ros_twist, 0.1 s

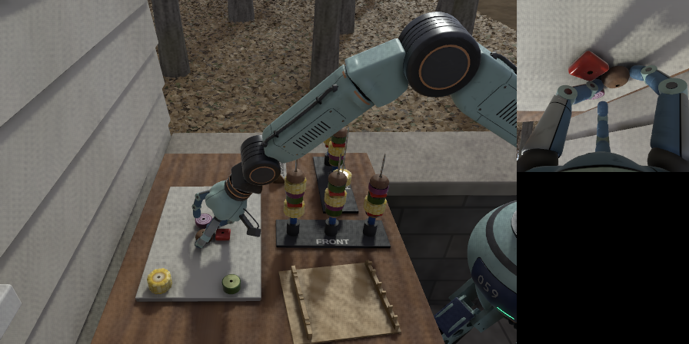R 578 -365 31, 39 -36 -85, 91 -1 42, 47, tips 0 -8 147, 43 25 147, -33 19 147. Base. Camera 724 314 656, -31 -76 -57, -92 38 -1

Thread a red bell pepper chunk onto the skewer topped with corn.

twist: {linear: {x: 0.000, y: 0.000, z: 0.000}, angular: {x: 0.00, y: 0.00, z: 0.00}}
gripper: {position: 0.044}
thumb: {thumb_x: 0.000, thumb_y: 0.000, thumb_z: 0.000}
index: {index_x: -0.057, index_y: -0.027, index_z: 0.000}
middle: {middle_x: 0.000, middle_y: 0.000, middle_z: 0.000}
cmd_vel: {linear: {x: 0.000, y: 0.000}, angular: {z: 0.00}}
